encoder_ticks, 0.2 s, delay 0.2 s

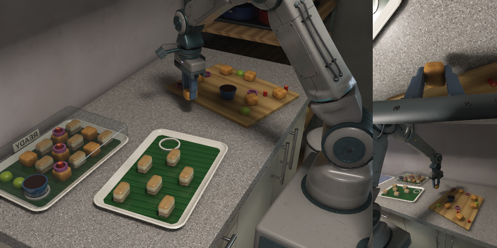R joints -16 28 -34 102 18 55 -87, 549 -87 83, 0 -1 -100, 88 -47 0, 32. Torso joints 518. Camera -81 850 682, 48 -70 -53, -83 -57 0
1869,2372,1667,3211,2252,2671,1057,32,518

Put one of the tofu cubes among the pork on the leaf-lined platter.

1755,2300,1707,3302,2198,2629,1105,30,518
